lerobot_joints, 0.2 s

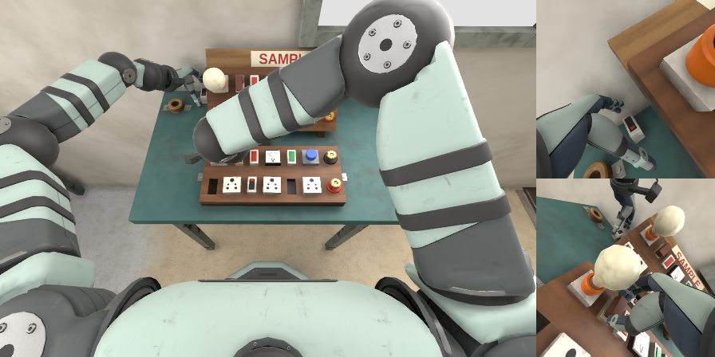R joints 125 -16 60 102 62 9 27, 451 80 67, 1 0 -100, 100 0 1, 32, tips 13 17 104, 20 61 105, 5 61 105, -8 36 47. L joints 89 40 83 66 36 0 -55, 685 210 50, 7 -39 -92, -100 -1 -7, 81, tips 13 11 103, 18 -96 101, 3 -93 105, -8 -34 55. Torso joints 659. Base. Head 0 63. Camera 118 2 571, 45 0 -89, 0 -100 0
{"right_j1.pos": 125.1, "right_j2.pos": -15.8, "right_j3.pos": 59.7, "right_j4.pos": 102.3, "right_j5.pos": 61.6, "right_j6.pos": 8.7, "right_j7.pos": 26.6, "right_grip.pos": 40, "right_thumb_x.pos": 13.0, "right_thumb_y.pos": 16.7, "right_thumb_z.pos": 104.4, "right_index_x.pos": 19.6, "right_index_y.pos": 61.0, "right_index_z.pos": 105.2, "right_middle_x.pos": 5.2, "right_middle_y.pos": 61.2, "right_middle_z.pos": 104.8, "right_ring_x.pos": -8.4, "right_ring_y.pos": 35.8, "right_ring_z.pos": 46.8, "left_j1.pos": 88.7, "left_j2.pos": 39.8, "left_j3.pos": 82.6, "left_j4.pos": 66.0, "left_j5.pos": 35.7, "left_j6.pos": -0.3, "left_j7.pos": -54.9, "left_grip.pos": 100, "left_thumb_x.pos": 12.6, "left_thumb_y.pos": 10.6, "left_thumb_z.pos": 103.2, "left_index_x.pos": 18.3, "left_index_y.pos": -95.8, "left_index_z.pos": 101.4, "left_middle_x.pos": 2.8, "left_middle_y.pos": -93.2, "left_middle_z.pos": 104.9, "left_ring_x.pos": -8.2, "left_ring_y.pos": -34.2, "left_ring_z.pos": 55.2, "t1.pos": 658.8, "forward.pos": 0.0, "left.pos": 0.0, "turn_left.pos": 0.0, "pan.pos": 0.0, "tilt.pos": 63.0}

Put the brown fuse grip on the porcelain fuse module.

{"right_j1.pos": 124.9, "right_j2.pos": -16.0, "right_j3.pos": 59.5, "right_j4.pos": 102.3, "right_j5.pos": 61.6, "right_j6.pos": 8.9, "right_j7.pos": 26.8, "right_grip.pos": 21, "right_thumb_x.pos": 16.6, "right_thumb_y.pos": 49.4, "right_thumb_z.pos": 92.5, "right_index_x.pos": 17.9, "right_index_y.pos": 43.1, "right_index_z.pos": 100.2, "right_middle_x.pos": 4.5, "right_middle_y.pos": 45.0, "right_middle_z.pos": 98.9, "right_ring_x.pos": -8.3, "right_ring_y.pos": 35.3, "right_ring_z.pos": 47.1, "left_j1.pos": 88.7, "left_j2.pos": 39.8, "left_j3.pos": 82.6, "left_j4.pos": 66.0, "left_j5.pos": 35.7, "left_j6.pos": -0.3, "left_j7.pos": -54.9, "left_grip.pos": 100, "left_thumb_x.pos": 12.6, "left_thumb_y.pos": 10.4, "left_thumb_z.pos": 103.6, "left_index_x.pos": 18.2, "left_index_y.pos": -95.9, "left_index_z.pos": 101.4, "left_middle_x.pos": 2.9, "left_middle_y.pos": -92.6, "left_middle_z.pos": 105.0, "left_ring_x.pos": -8.1, "left_ring_y.pos": -34.2, "left_ring_z.pos": 55.3, "t1.pos": 658.7, "forward.pos": 0.2, "left.pos": 0.0, "turn_left.pos": 0.0, "pan.pos": 0.0, "tilt.pos": 63.0}
